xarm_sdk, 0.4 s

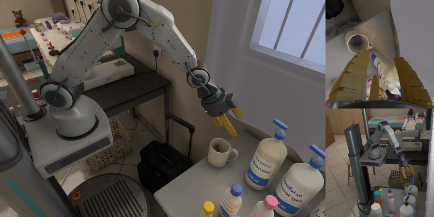R 497 -359 955, 44 -36 -83, 87 -6 49, 67. Camera 13 -624 1435, 45 64 -62, 81 -59 -2
arm.set_servo_cartesian([497.4, -359.0, 955.5, 149.5, 16.4, 76.3])
arm.set_gripper_position(561)

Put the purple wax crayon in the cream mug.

finish()
